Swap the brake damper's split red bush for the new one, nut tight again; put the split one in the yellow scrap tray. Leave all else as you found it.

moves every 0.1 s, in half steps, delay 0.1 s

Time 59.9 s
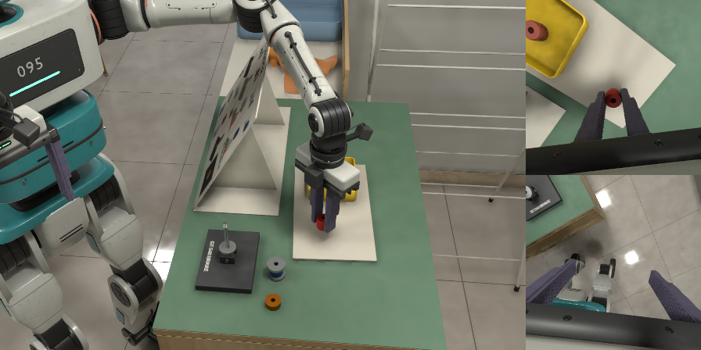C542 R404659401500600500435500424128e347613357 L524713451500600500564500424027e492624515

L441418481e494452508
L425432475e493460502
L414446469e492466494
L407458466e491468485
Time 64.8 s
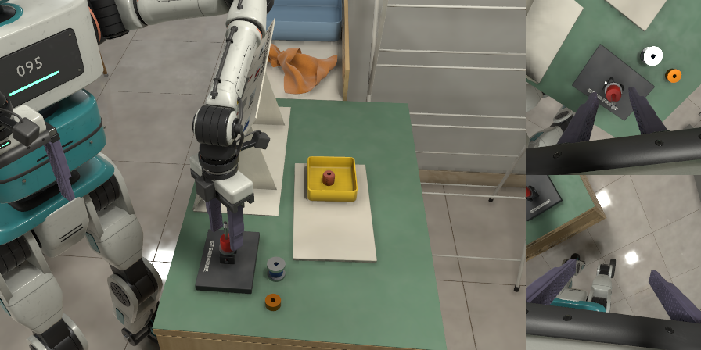C542 R404659401500600500435500424128e347613357 L476704434500600500564500423054e488612504

L504446498e494472508
L526458490
L552476483
L573506477
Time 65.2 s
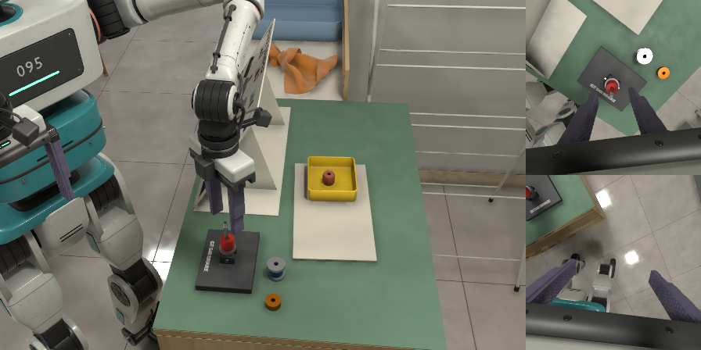C542 R404659401500600500435500424128e347613357 L478693433500600500564500424054e487607505

L582534471
L575558474
L560572479498500499500e500544469
L538570487
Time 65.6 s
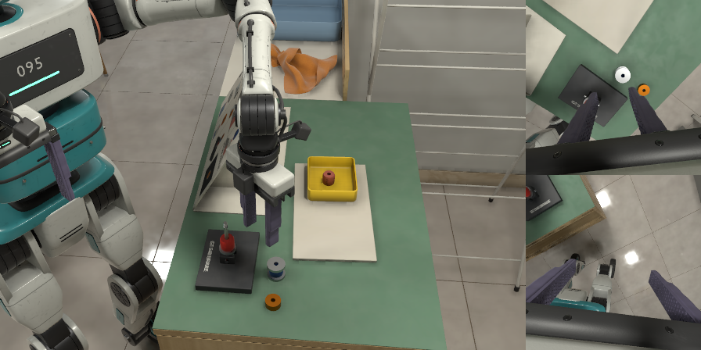C542 R404659401500600500435500424128e347613357 L495699428499600501564501424054e487614500

L518556494
L505532497
hold
hold
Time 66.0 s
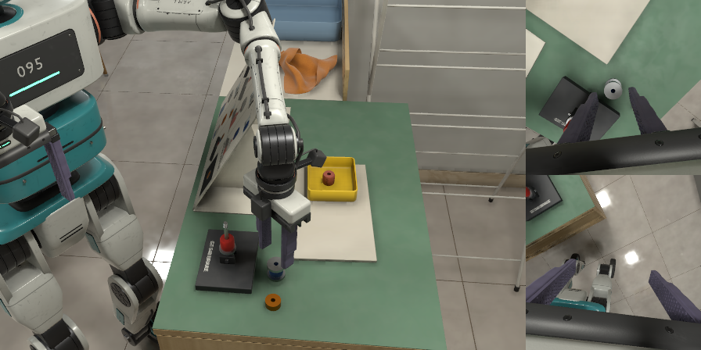C542 R404659401500600500435500424128e347613357 L500710426499600500564501424054e487621496

hold
hold
Le495482493
Le490468487
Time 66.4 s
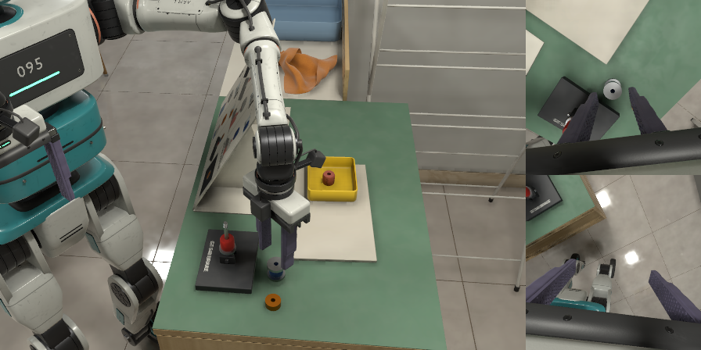C542 R404659401500600500435500424128e347613357 L500710426500600500564500424054e487621497

Le485460483
Le484462482
Le484466482
Le484472482
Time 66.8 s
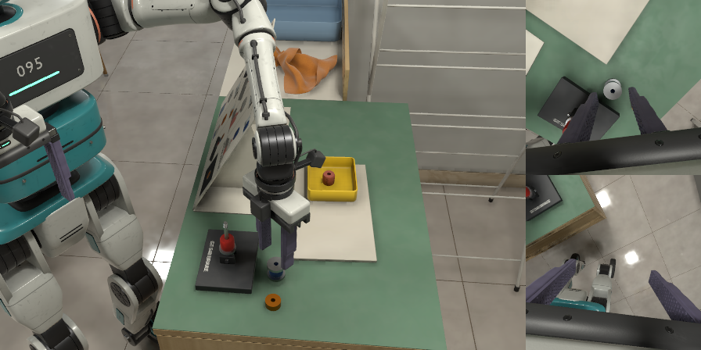C542 R404659401500600500435500424128e347613357 L500710426500600500564500423054e484613493

hold
hold
hold
L499514502
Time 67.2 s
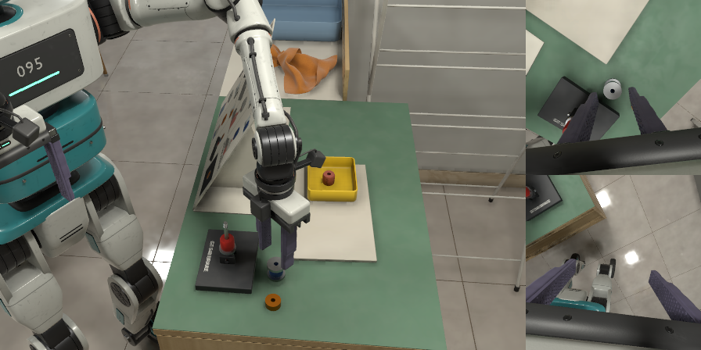C542 R404659401500600500435500424128e347613357 L500710426500600500564500423054e482609491

L499530502e510530503
L502548501e515550507
L502556501e515558504
L500550500e510550503
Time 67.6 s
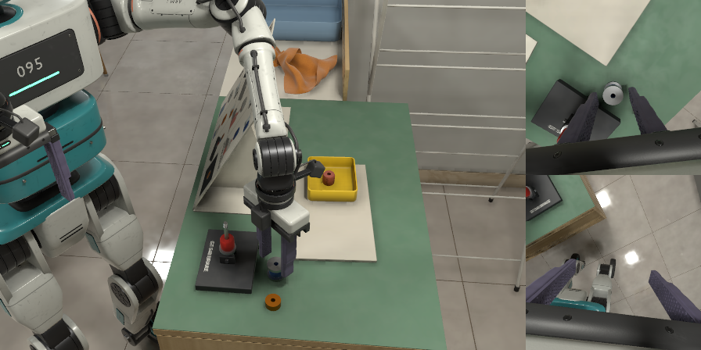C542 R404659401500600500435500424128e347613357 L500718426500600500564500423054e484615491

L500536500e508540506
L500518500
hold
L501500498
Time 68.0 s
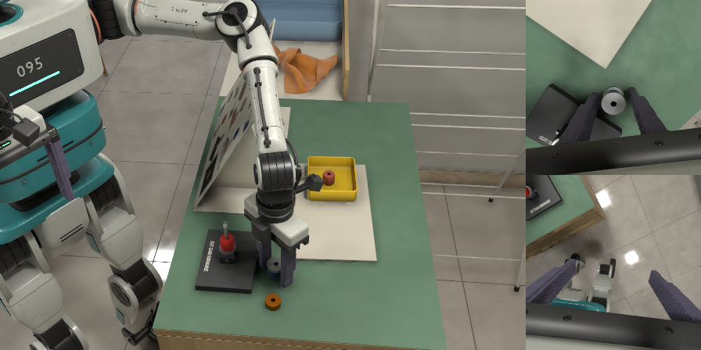C542 R404659401500600500435500424128e347613357 L500725426500600500564500424054e486624492

L500500500500500500475
hold
hold
hold
hold
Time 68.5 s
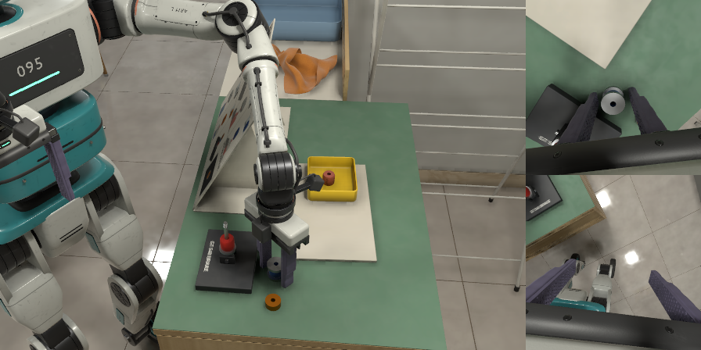C542 R404659401500600500435500424128e347613357 L500725426500600500564500424043e486624492

hold
hold
L500500500500500500492
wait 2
L500490500
L500476500
L497450500
